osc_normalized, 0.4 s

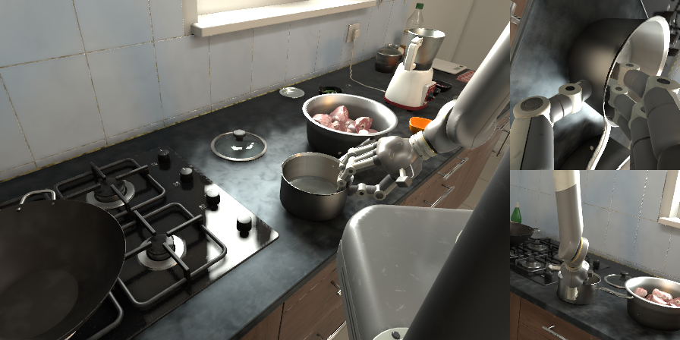R 497 66 73, 16 65 -74, 18 72 67, 1, tips 0 -16 173, 30 15 178, 0 8 177, -30 18 177. Camera -184 291 586, 81 1 -58, 5 -100 4

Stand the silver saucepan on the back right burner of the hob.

[-0.077, 0.025, 0.007, 0.000, 0.000, 0.000, 1.00, 0.000, 0.004, 0.007, 0.000, -0.009, -0.003, 0.000, -0.017, -0.005, 0.000, -0.011, -0.003]
